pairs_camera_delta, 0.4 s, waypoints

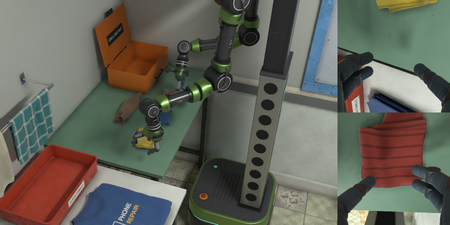R 57 -123 2373, -5 78 62, 20 -60 77, 52, tips 0 -35 146, 12 34 147, -12 34 147. L -118 159 1953, -44 61 66, 83 55 4, 59, tips 0 38 145, 12 -37 147, -12 -38 147. Base. Camera 1401, 1 -80 -60

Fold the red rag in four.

R: position x=-9 y=+2 z=+2 rotation rx=-0.6 ry=+8.1 rz=+3.0 grip=+1 thumb thumb_x=+0 thumb_y=+0 thumb_z=+0 | L: position x=+0 y=+0 z=+0 grip=+1 thumb thumb_x=+0 thumb_y=+0 thumb_z=+0 index index_x=+0 index_y=+0 index_z=+0 middle middle_x=+0 middle_y=-1 middle_z=+0 | base forward=+0 left=+0 turn_left=+0.0
